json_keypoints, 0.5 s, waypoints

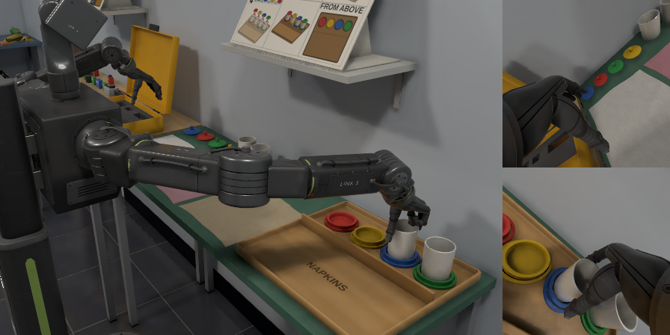R 584 -562 76, 0 0 -100, 100 1 0, 81, tips 12 -9 104, 20 84 106, 5 87 105, -8 33 53, -18 33 49. L 415 403 182, 0 0 -100, -100 0 0, 81, tips 13 10 103, 18 -89 104, 3 -90 105, -11 -90 102, -24 -88 86. Base. Camera -225 -1116 645, 53 74 -41, 81 -58 0
{"right": {"points": [583.8, -561.7, 195.8, 533.6, -562.0, 75.7, 634.2, -561.2, 75.8], "thumb": [12.3, -8.7, 103.7], "index": [19.8, 83.8, 106.0], "middle": [5.3, 87.5, 105.4], "ring": [-7.9, 33.4, 53.4], "little": [-18.1, 33.2, 49.3]}, "left": {"points": [415.5, 403.4, 302.4, 365.0, 403.5, 182.5, 465.6, 403.5, 182.3], "thumb": [12.6, 10.4, 103.3], "index": [17.7, -89.1, 104.2], "middle": [3.4, -89.6, 105.2], "ring": [-10.5, -90.1, 102.1], "little": [-23.7, -87.9, 85.7]}, "base": [0.0, 0.0, 0.000]}

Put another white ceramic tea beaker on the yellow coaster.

{"right": {"points": [584.2, -561.7, 214.8, 534.0, -561.8, 94.9, 634.0, -561.8, 94.8], "thumb": [12.4, -8.8, 103.7], "index": [20.0, 87.0, 104.6], "middle": [5.3, 87.3, 105.8], "ring": [-7.9, 33.4, 55.1], "little": [-18.0, 33.3, 49.3]}, "base": [0.0, 0.5, 0.000]}
